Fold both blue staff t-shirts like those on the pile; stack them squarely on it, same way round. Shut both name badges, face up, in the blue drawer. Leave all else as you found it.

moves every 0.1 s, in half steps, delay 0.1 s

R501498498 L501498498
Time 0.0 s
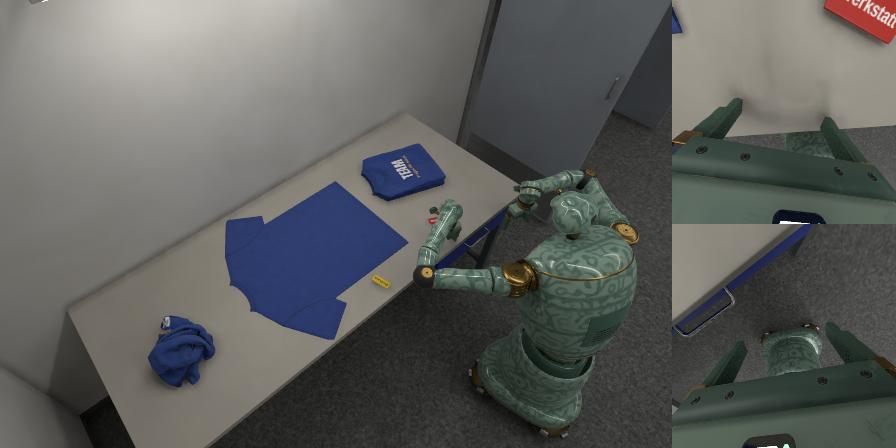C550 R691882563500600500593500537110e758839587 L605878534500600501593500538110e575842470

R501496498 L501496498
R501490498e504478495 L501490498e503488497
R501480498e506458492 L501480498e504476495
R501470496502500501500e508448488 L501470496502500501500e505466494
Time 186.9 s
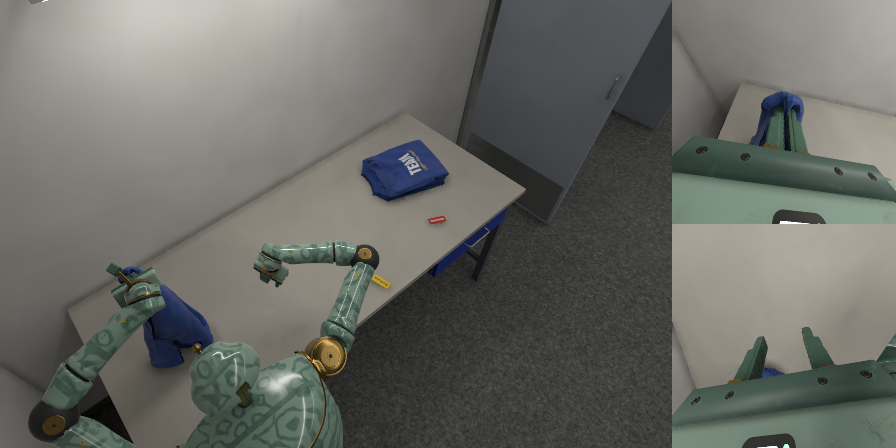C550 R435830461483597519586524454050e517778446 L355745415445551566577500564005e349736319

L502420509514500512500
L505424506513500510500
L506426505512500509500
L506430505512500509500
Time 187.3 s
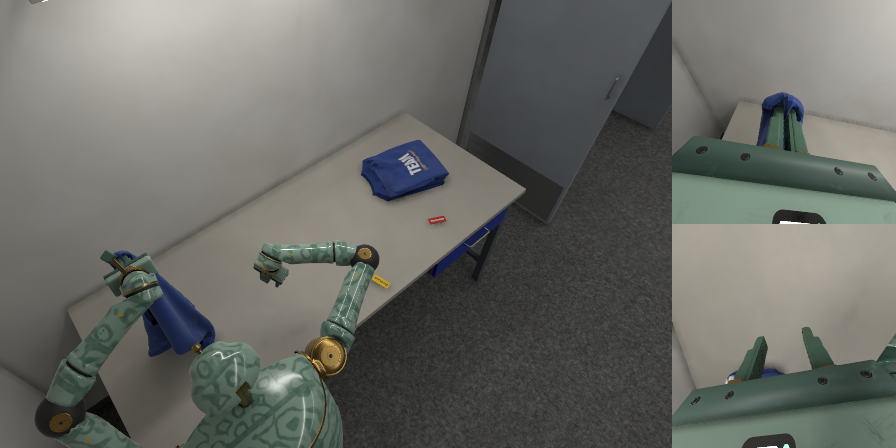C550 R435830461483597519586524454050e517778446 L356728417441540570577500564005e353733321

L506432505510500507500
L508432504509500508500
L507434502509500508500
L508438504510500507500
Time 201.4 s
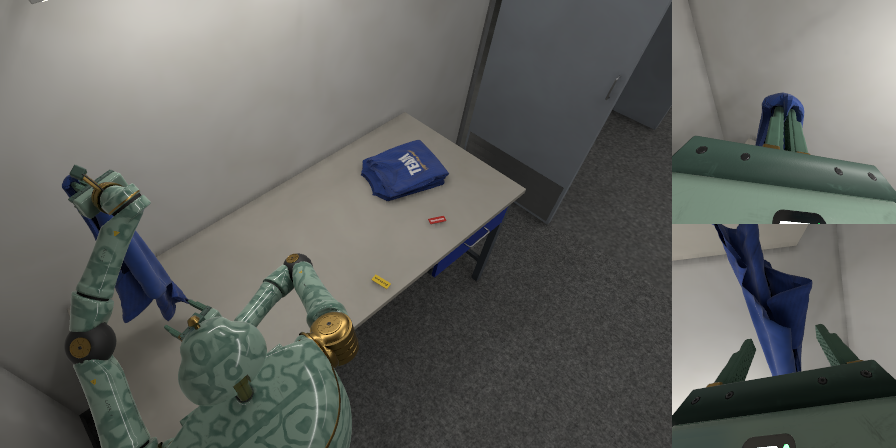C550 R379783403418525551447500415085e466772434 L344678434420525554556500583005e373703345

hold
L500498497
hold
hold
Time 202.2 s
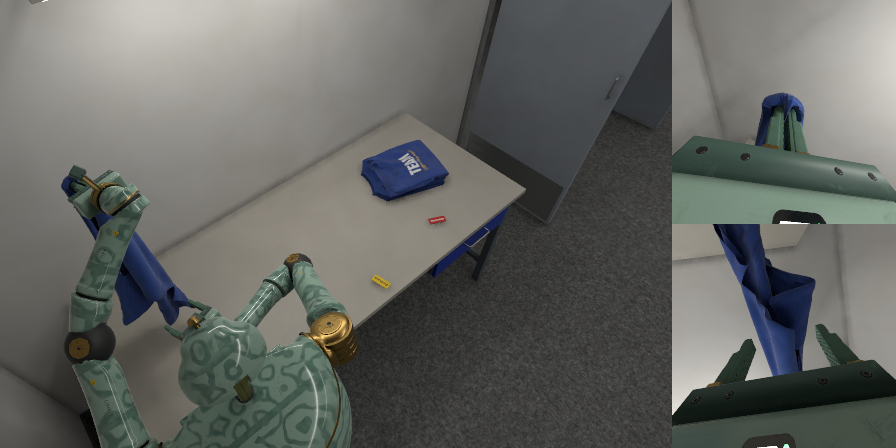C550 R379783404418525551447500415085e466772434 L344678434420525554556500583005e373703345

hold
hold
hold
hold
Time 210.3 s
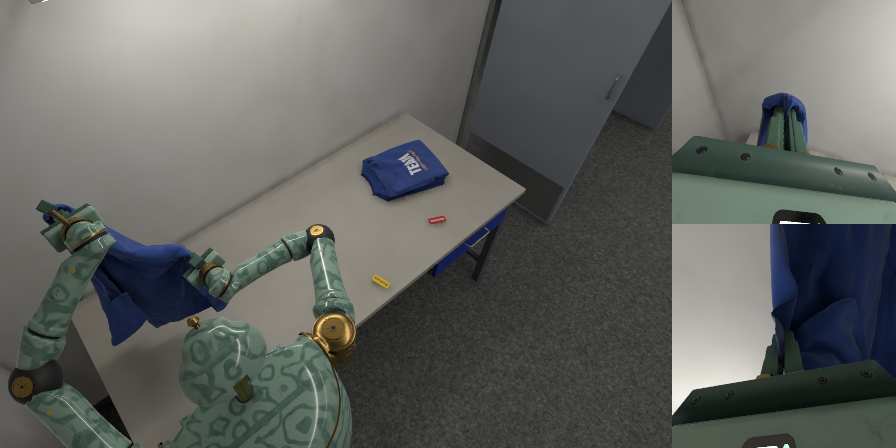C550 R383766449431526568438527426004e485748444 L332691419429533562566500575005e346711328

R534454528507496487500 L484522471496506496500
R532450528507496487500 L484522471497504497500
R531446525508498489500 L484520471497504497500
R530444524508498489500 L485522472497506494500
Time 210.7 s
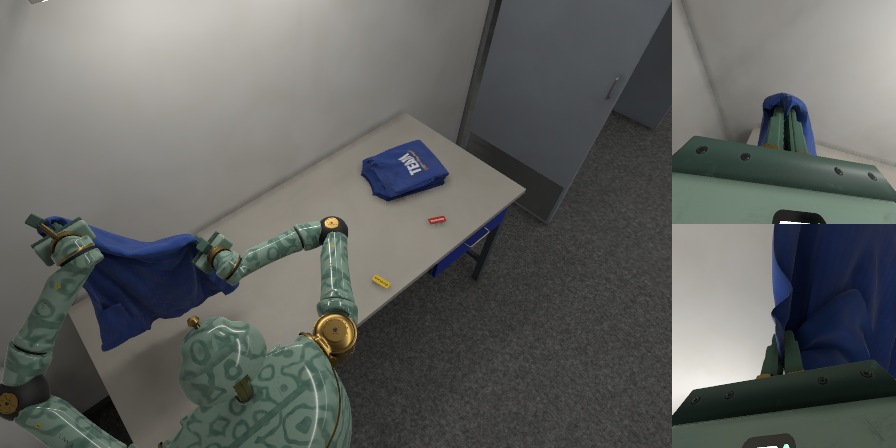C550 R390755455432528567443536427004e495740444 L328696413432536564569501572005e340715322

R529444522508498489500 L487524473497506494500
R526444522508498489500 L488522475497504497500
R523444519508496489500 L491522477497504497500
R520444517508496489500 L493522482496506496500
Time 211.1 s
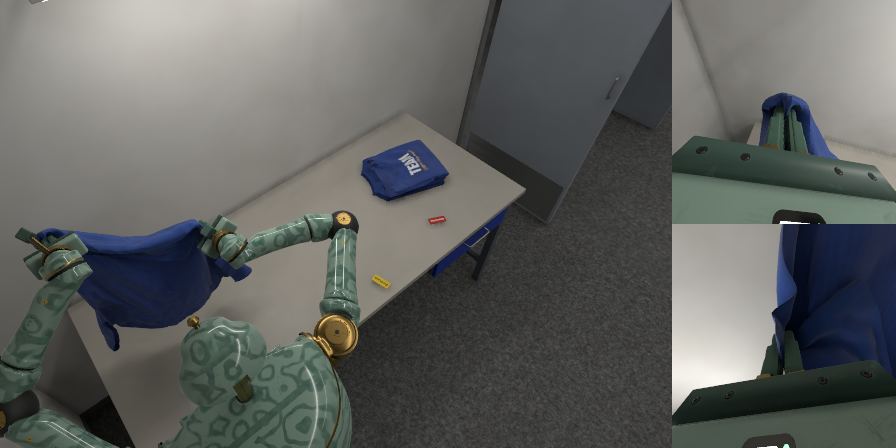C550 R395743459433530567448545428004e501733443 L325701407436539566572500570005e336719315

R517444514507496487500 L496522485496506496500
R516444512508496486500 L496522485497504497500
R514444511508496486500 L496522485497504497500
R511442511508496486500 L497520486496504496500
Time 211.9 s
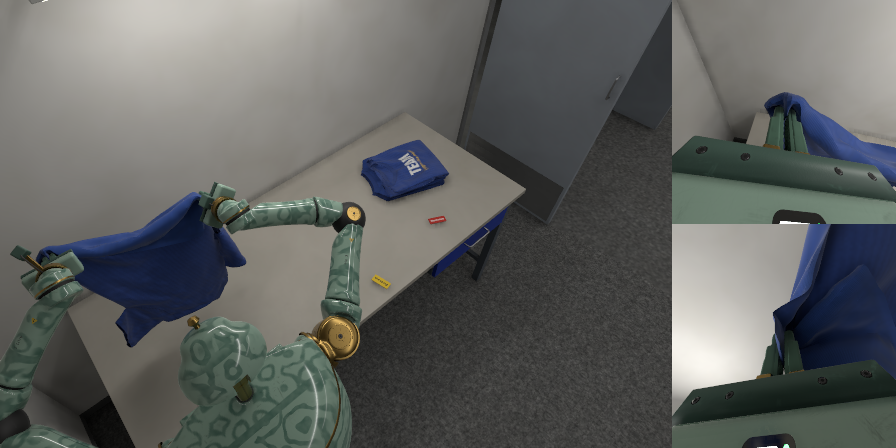C550 R400719465435536567464563431004e504721440 L324711402442546567576500565005e331724309

R503464503506498491500e496478493 L500512494
R503486500503500497500
hold
hold
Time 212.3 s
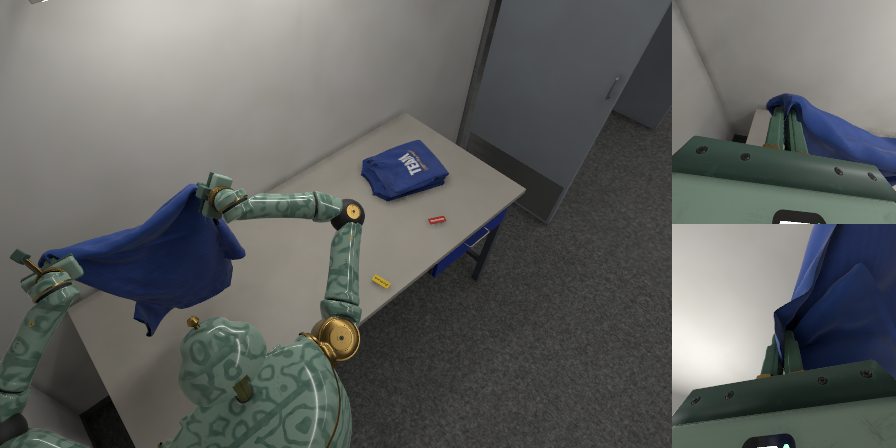C550 R401714465436537567467566432004e504718439 L323713402443547567576500564005e331725308

hold
L501498499
hold
E497492
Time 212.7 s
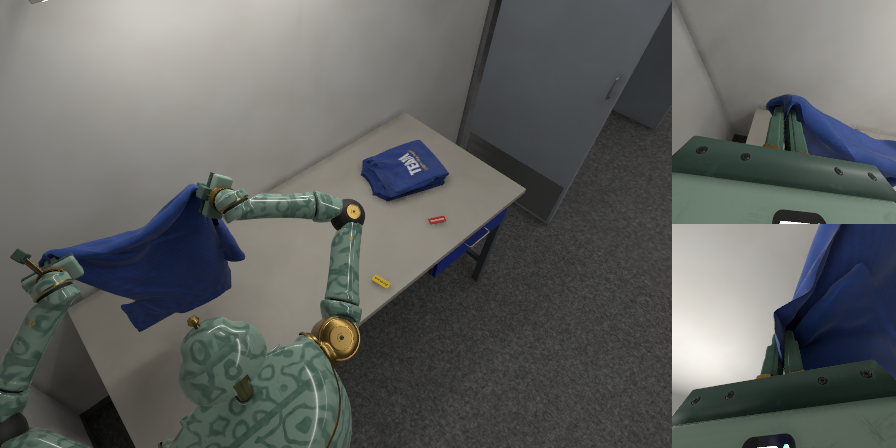C550 R401714465436537567467566432004e504718439 L324713402443547567576500564005e331725308

E491477
E487466
E488469
hold
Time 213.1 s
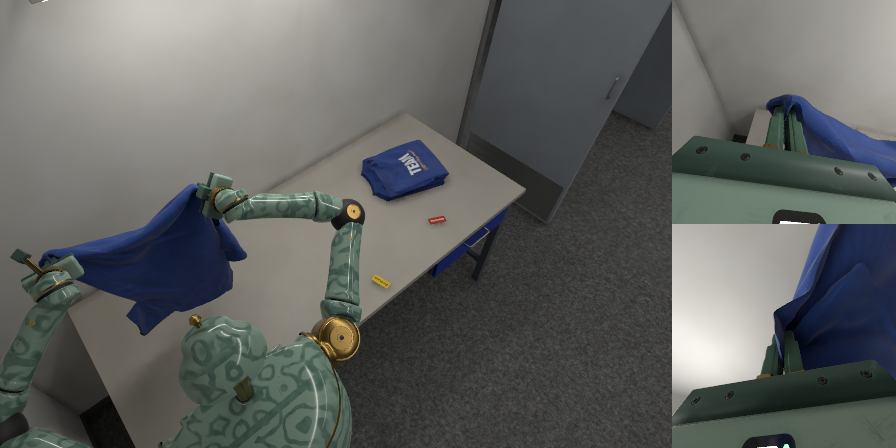C550 R401714466436537567467566432004e504718439 L324713402443547567576500564005e331725308

hold
hold
hold
hold
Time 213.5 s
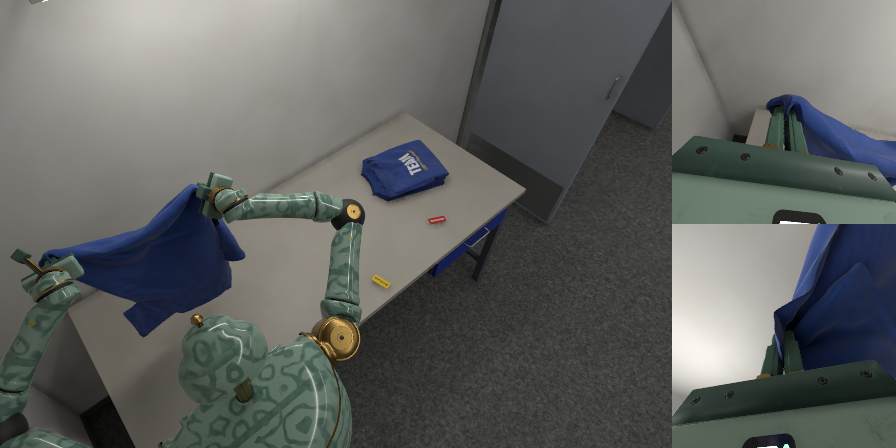C550 R401714466436537567467566432004e504718439 L324713402443547567576500564005e331725308

hold
hold
hold
hold
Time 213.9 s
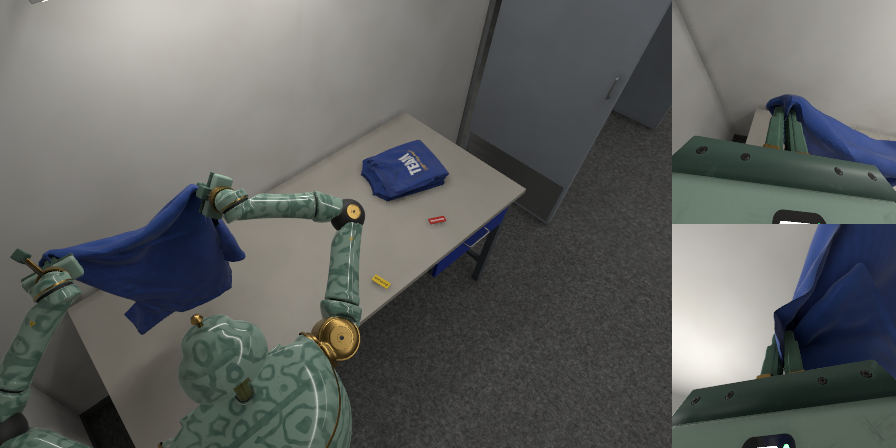C550 R401714466436537567467566432004e504718439 L324713402443547567576500564005e331725308

hold
hold
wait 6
R478510526494504498500 L480514523
R457522550489508498500 L459528547498502499500
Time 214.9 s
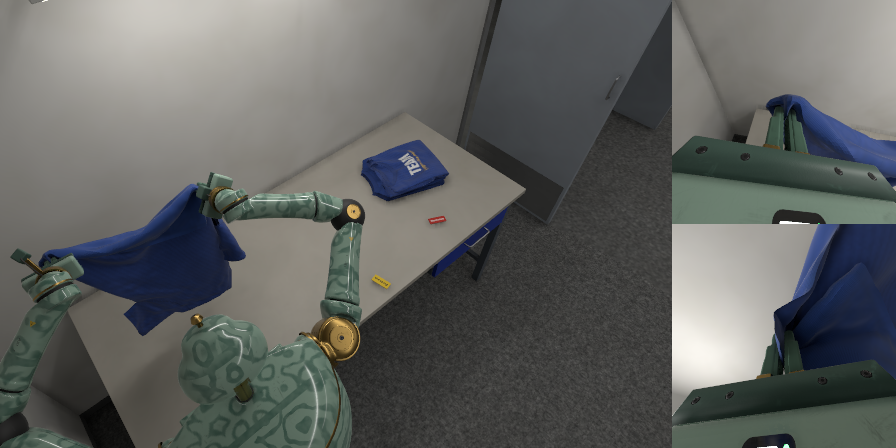C550 R399715467437539567467565431004e501718439 L322714404443547567576500565005e331726309

R451534556487508497500 L454538553
R459540547487508497500 L462542544498500499500
R474540530487510497500 L478544528
R487542515489510498500 L490546515498500499500
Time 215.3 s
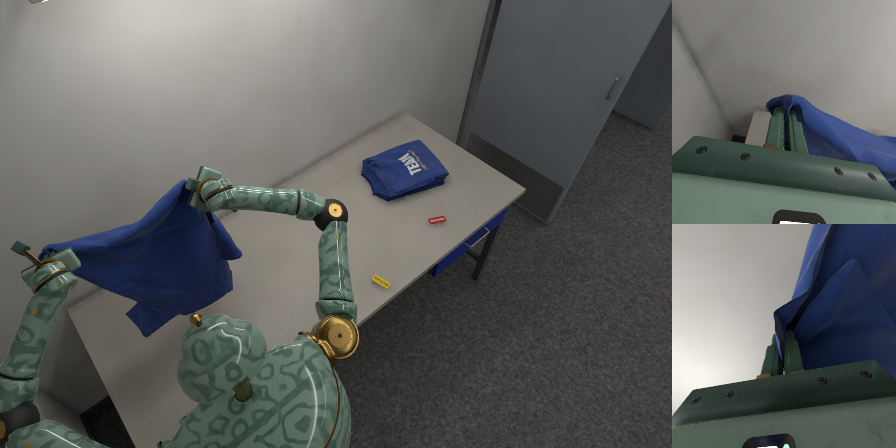C550 R390723478443548567464558427004e491719440 L314723414444549567577500564005e332731315

R497552503486508498500 L499554502494500495500
R507560495484506497500 L504562493489500491500
R513568488484504494500 L513568485488500489500
R518574479484504494500 L518572479488500489500e492518485
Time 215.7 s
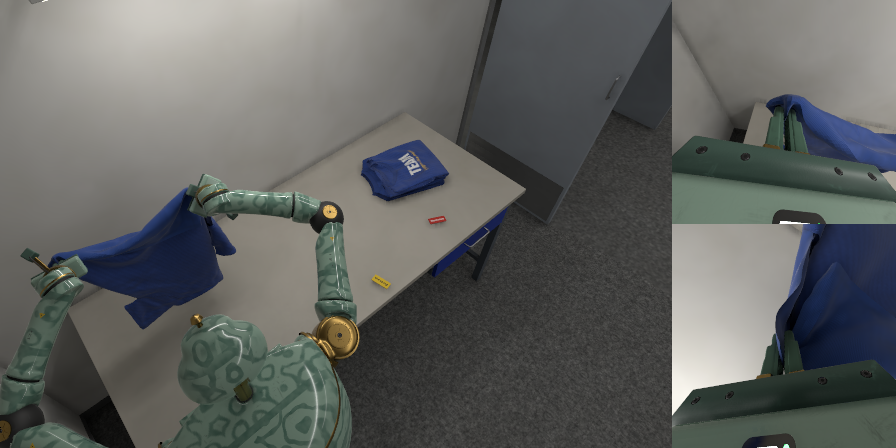C550 R391736478447556564462551423004e490723441 L314736413447556563577500564005e330737314

R520576475484504494500 L521574476488500489500e492518482
R521574473484504494500 L521574473488502489500e492522482
R522572474484506494500 L521574473488500489500e493520483
R524572473485504493500 L524572473488500489500
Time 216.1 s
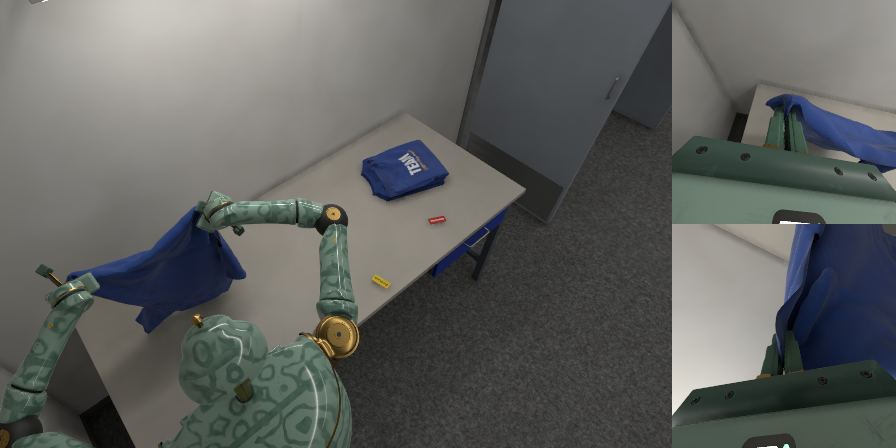C550 R395753472452566558461543419004e493727442 L319753408452566558577500564005e329741310

R526568470485504493500 L526570470487500491500
R530570465485504493500 L529570464487500491500
R530568463487504494500 L530568463488500489500
R531570461485504493500 L531570461488500489500
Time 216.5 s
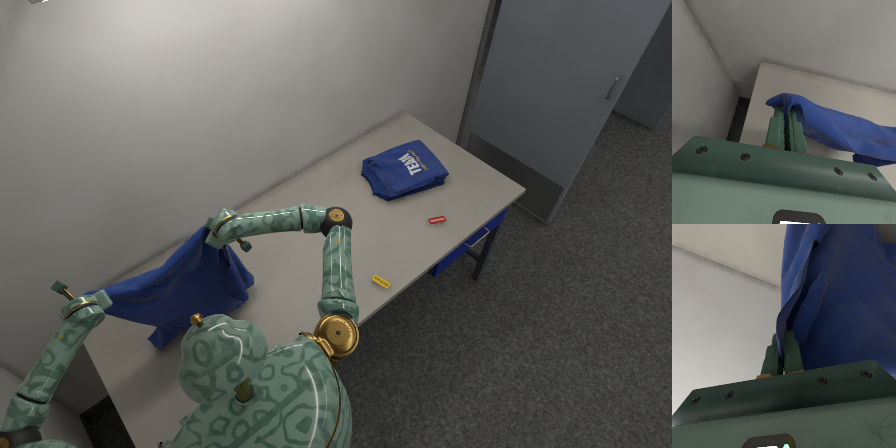C550 R401769465457574553460537416004e497731443 L325768401456574552577500564005e327746305

R531568461485504493500e514514502 L534568461488500489500
R534568461485504493500e513510501 L535568459488500489500
R537566458485504493500 L534566458488500489500
R535564456485504493500 L535566456488500489500
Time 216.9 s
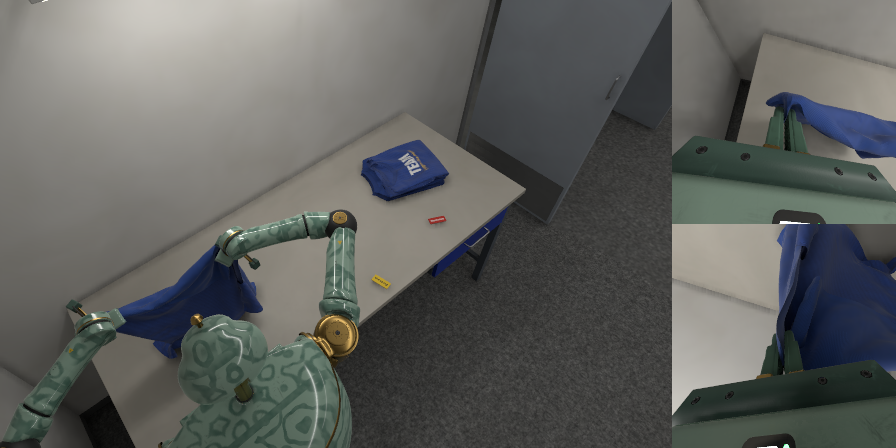C550 R408784457463581546460530414004e500735444 L332783392462581545576500564005e326751301

R537564458485504493500 L537564458488502489500
R537562458485504493500 L537562458488502489500
R537560455485506493500 L538560456486500488500
R539558452484506491500 L539558452486500488500
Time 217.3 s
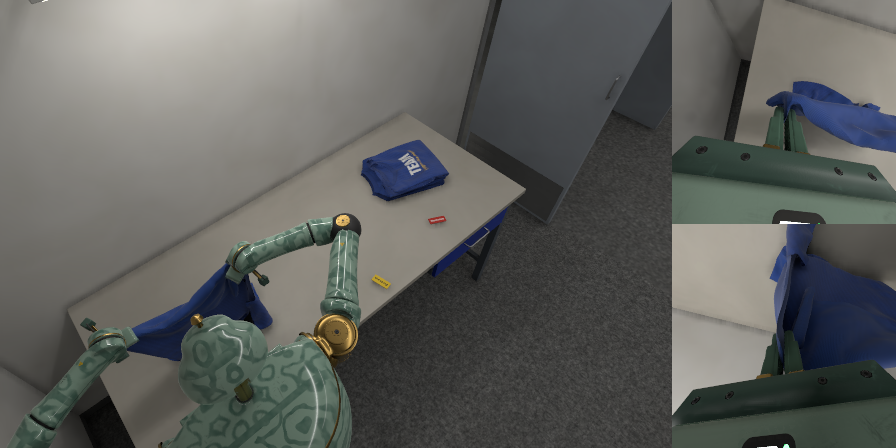C550 R416798447469587538458523412004e502739444 L339797383469587537577500564005e326755297

R545556449485506490500 L543556447486500488500
R549554444485506490500 L547554446488500489500
R547552443485508493500 L547554443485500490500
R546552444485508493500 L546552444486500488500
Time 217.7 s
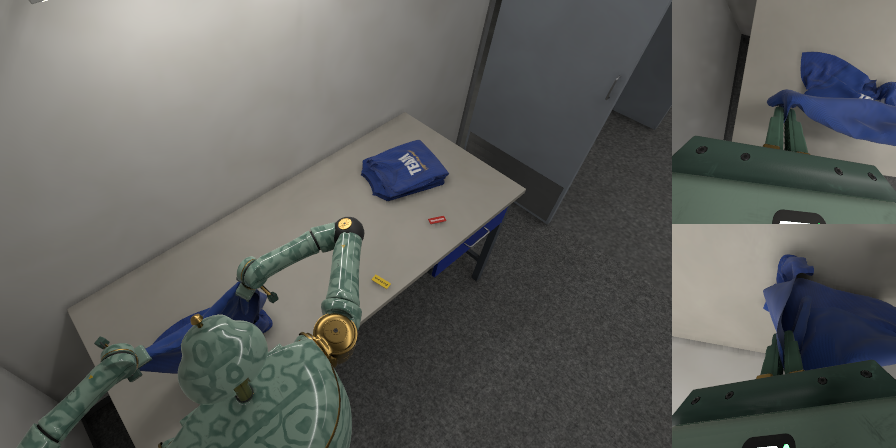C550 R426810436477593529455516412004e505743444 L349810372476593528577500564005e326759293

R543552450485506490500 L543552447486500488500
R539552455485506490500 L538552453488500489500
R530552463484508491500 L532552464488500489500
R525552469485506493500 L525550471488500489500
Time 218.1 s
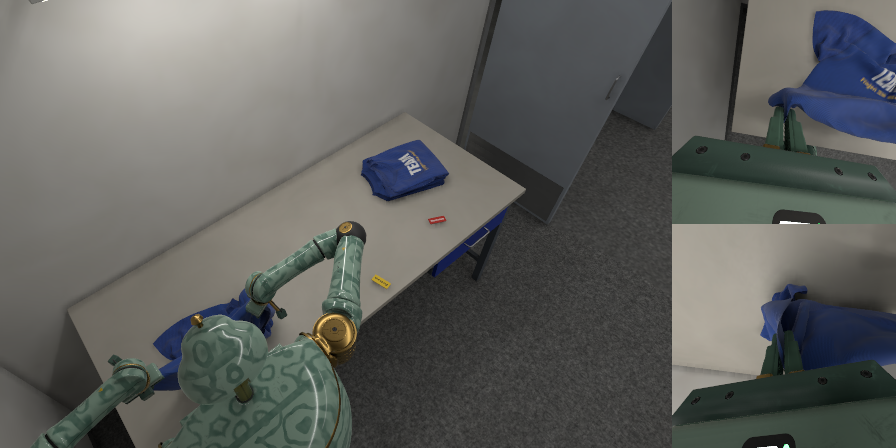C550 R434822426485597520451510413004e505748444 L357821362484597520577500564005e327764290

R518552479488504492500 L518550479489500491500
R513550485491502495500 L513550485491500492500
R509550489492500493500 L509552489492500493500
R505550494494500495500 L505550494494500495500
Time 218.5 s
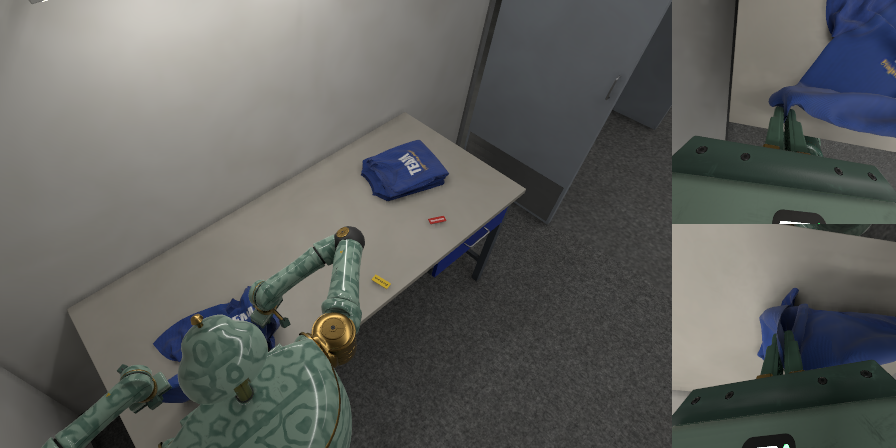C550 R437833423490599513450506414004e504754444 L360833358490599512576500564005e328769290

R496552505494500498500 L496552505495502496500
R487552515496500499500 L487554515497502497500
R475554529498500499500 L476554527498500499500
R467554538498500499500e462520498 L467554538498500499500
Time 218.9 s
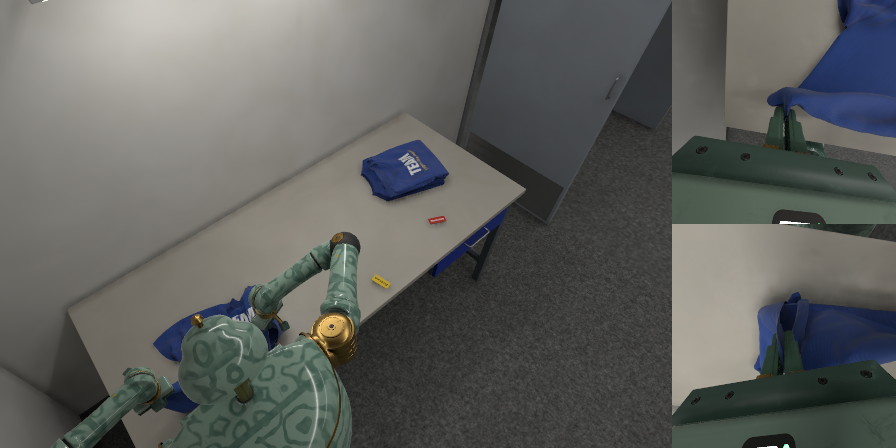C550 R434845426493599510450505414004e500760443 L358845361492599509577500564005e331775293

R463550542498500499500e460520497 L465550544498500499500
R463546542498500499500 L465548544
R466544542497500500500 L466544542500500500500
R467540541 L466538539
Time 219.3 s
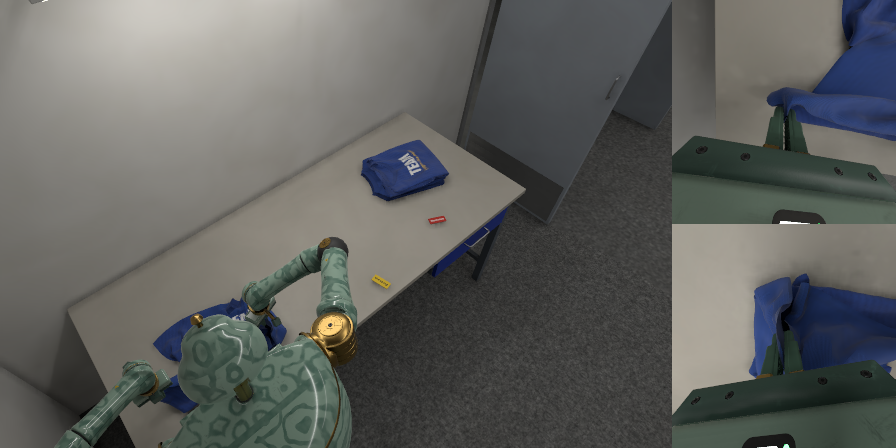C550 R426856435494600508450504413004e491765442 L350856371494600507577500564005e334780300

R467536541500500500500 L466536539500500500500
R466532539500500500500 L466532542
R463530539 L465530544500500500500
R467526538500500500500 L466526539
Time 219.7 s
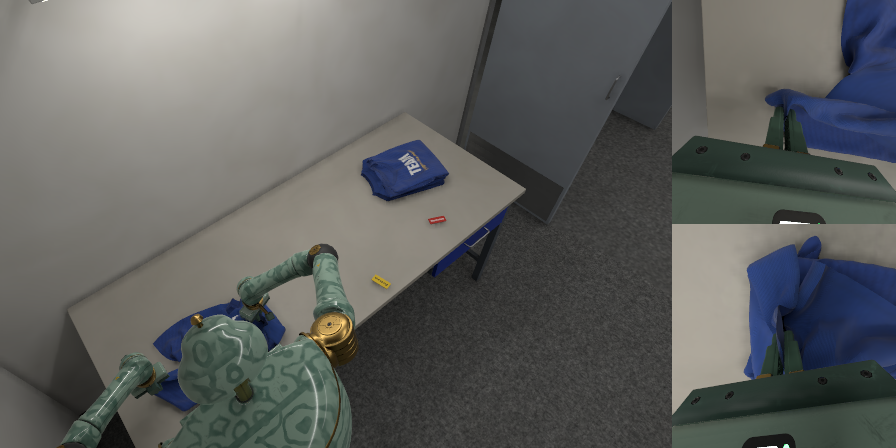C550 R419863444495600507450504413004e483770440 L342863379494600507577500564005e338784308

R480516523 L479514524500500500500
hold
hold
hold
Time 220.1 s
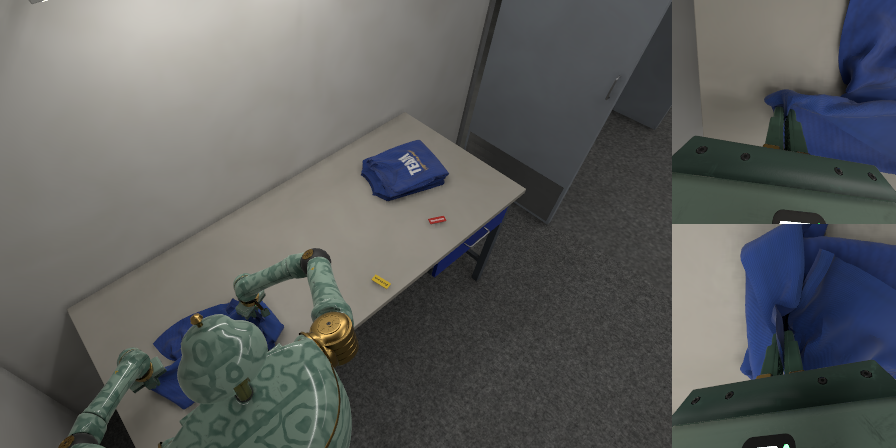C550 R416866447495600507450504413004e480772439 L340865383494600507577500564005e340784311

R502498501
hold
L500500503
hold
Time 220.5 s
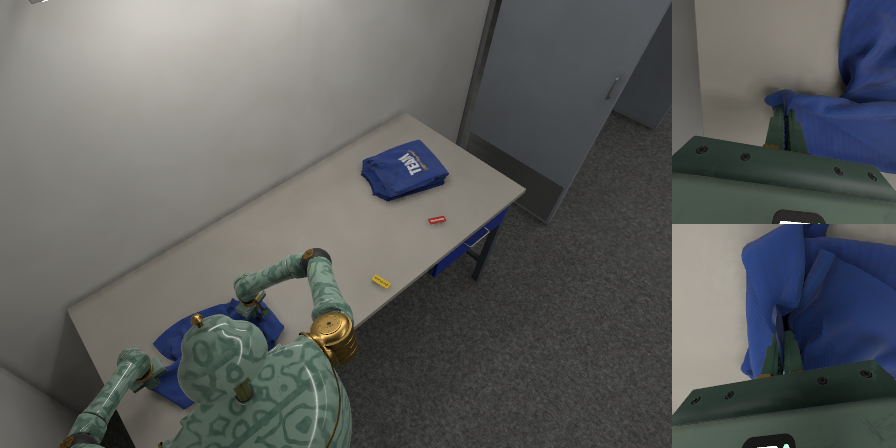C550 R416866447495600507450504413004e480772439 L340865383494600507577500564005e340785312

R500500500499500502500
hold
hold
R501498498
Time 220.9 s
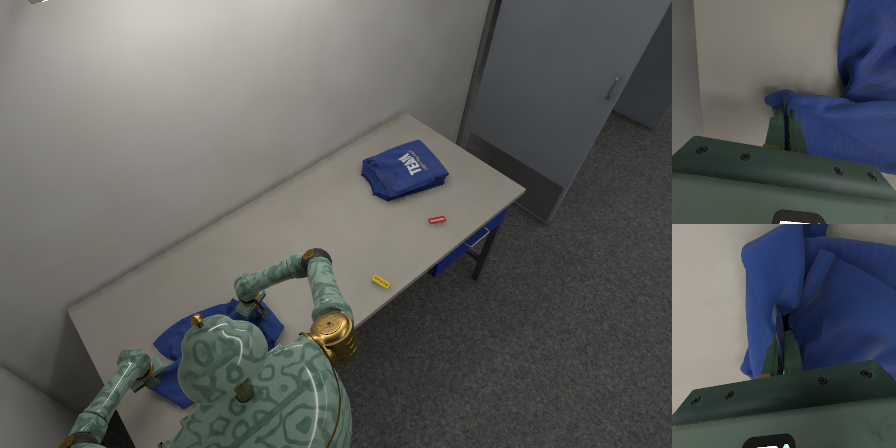C550 R416866447494600507450503413004e480772439 L340865383494600507577500564005e340785312

hold
E500504
E500524
E500554
E500584
E500599
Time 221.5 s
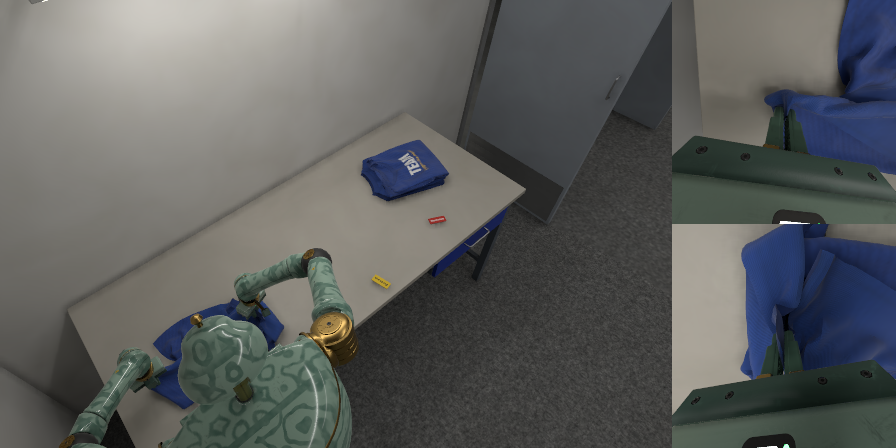C550 R416866447494600507450503413004e480772439 L340865383494600507577500564005e340785312

E500593
E500566
hold
hold
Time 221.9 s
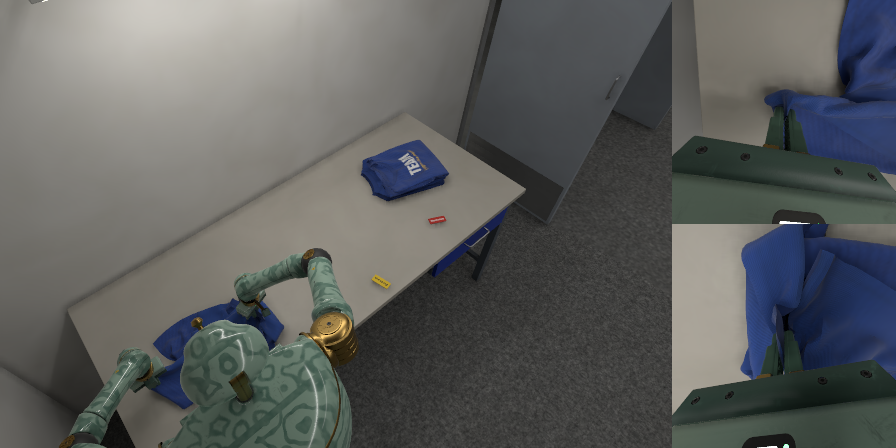C550 R416866447494600507450503413004e480772439 L340865383494600507577500564005e340785312

hold
hold
hold
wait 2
R496460505505500504500 L496460505506500505500
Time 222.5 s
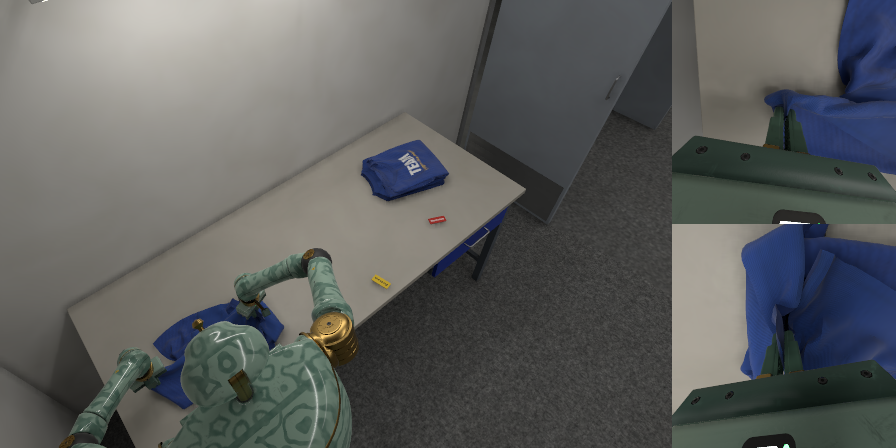C550 R416866447494600507450503413004e480772439 L340865383494600507577500564005e340785312

R492422509511500509500 L492422509512500511500
R489406512514498512500 L491406511515500510500
R489408512515498510500e524448515 L489410512514500512500
R486410517515498510500e521448513 L486410517514500512500
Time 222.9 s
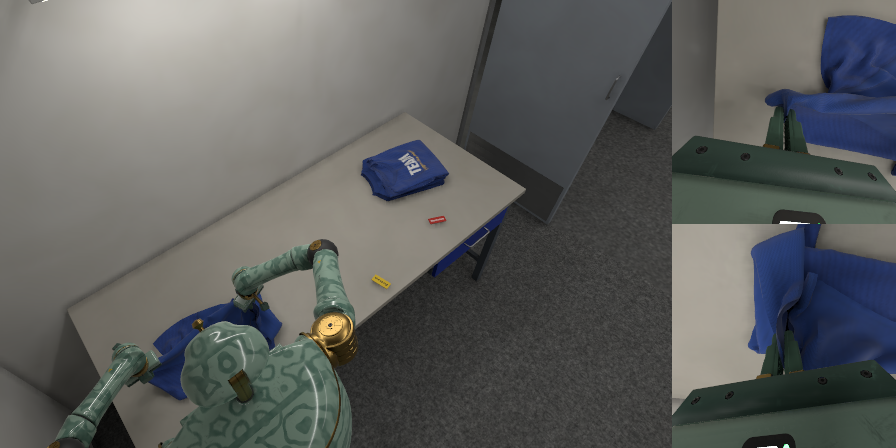C550 R414847450487598516451508413004e486762443 L338847385486598517577500564005e334777307

R484414518514498512500 L484412518514500512500
R483414520514498512500 L483414520514500512500e484460494
R484414521514498512500 L483416520514500512500e486460495
R482416521514498512500 L483416522514500512500
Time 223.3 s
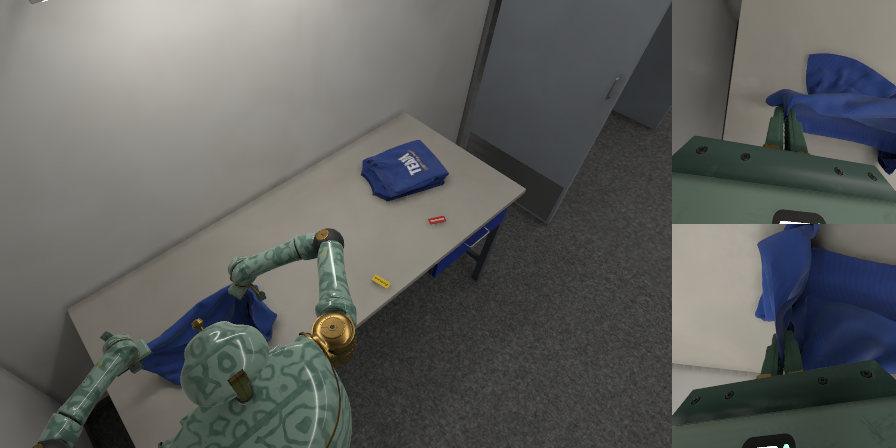C550 R411828454478594526451513414004e491753444 L334828390478594527577500564005e330769305

R480418523516498512500 L480418523514500512500
R478418526516498512500 L478420526515502513500
R476418527518498513500 L478420528517500514500
R474420530519496511500 L475418531518500513500
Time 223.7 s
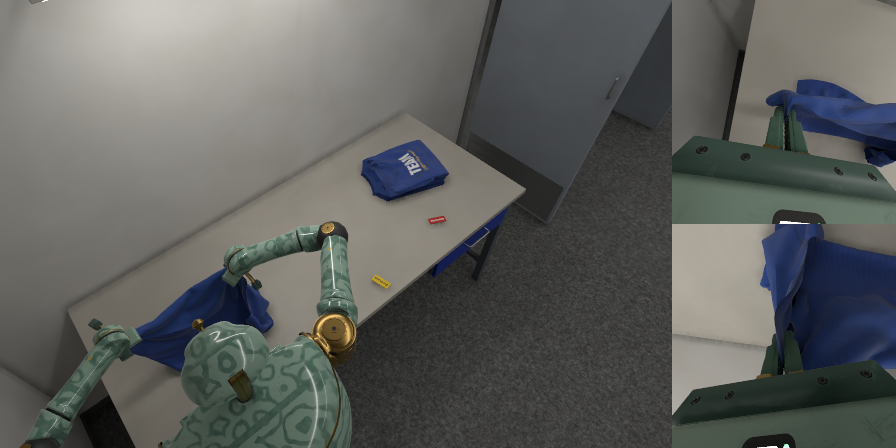C550 R406811459469588537451519415004e493746445 L330811395469588537577500564005e329762305

R473420534519496511500 L473418534518500513500
R468418536519496511500 L468420536517500514500
R467420538519496511500 L466420539517500514500
R465420541521496513500 L466420542517500514500
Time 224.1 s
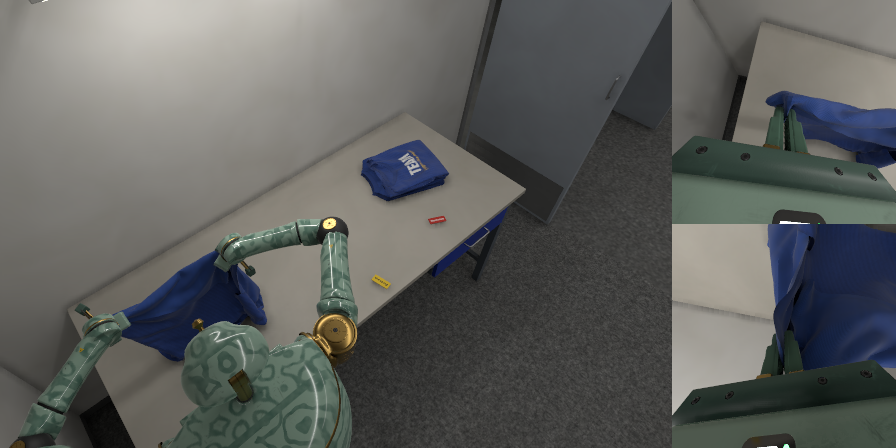C550 R399793467461579548452527417004e492741444 L323793403461579547577500564005e328757307

R465422544521496513500e489476498 L466424542517500514500
R463426545519496511500 L463426542518500516500e503478518
R462428544519496511500 L462428544518500516500
R462430544521496513500 L461430545518500516500
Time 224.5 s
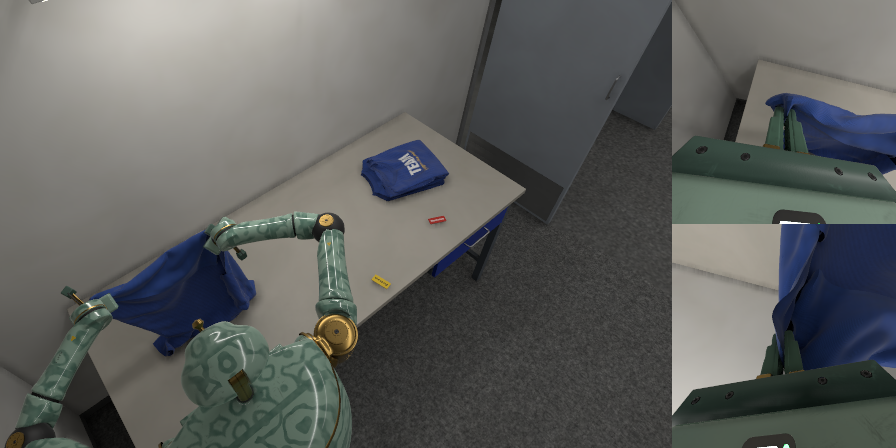C550 R391777477454568557452535420004e489736444 L315777413452568556576500564005e329752311

R465436544521496513500 L463436545517502514500
R463440545519496511500 L463440545517502514500
R463444545519496511500 L463444545519500514500
R459446547519498511500 L459448547518500513500
